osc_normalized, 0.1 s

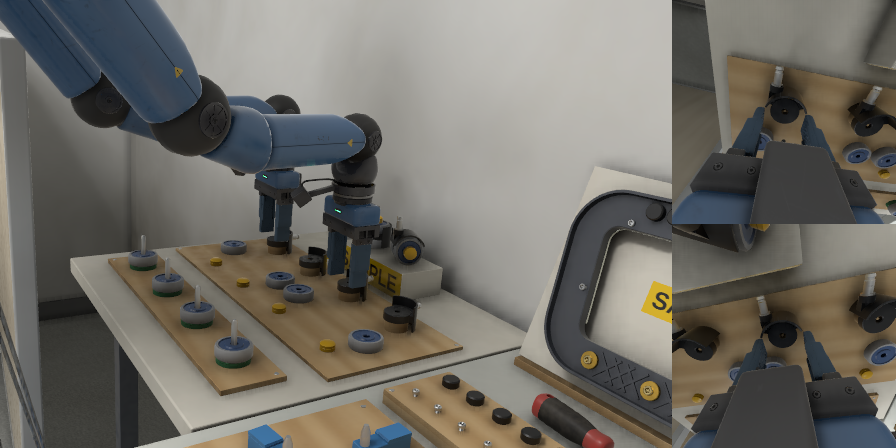R 610 -61 46, 0 0 -100, 0 -100 0, 54. L 609 200 46, 0 0 -100, 1 -100 0, 54. Base. Camera 19 -932 417, 52 81 -27, 85 -52 7

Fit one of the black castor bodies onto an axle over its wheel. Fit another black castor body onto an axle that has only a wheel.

[0.000, 0.000, -0.026, 0.000, 0.000, 0.000, -0.16, 0.000, 0.001, -0.026, 0.000, 0.000, 0.000, -0.16, 0.000, 0.000, 0.000]
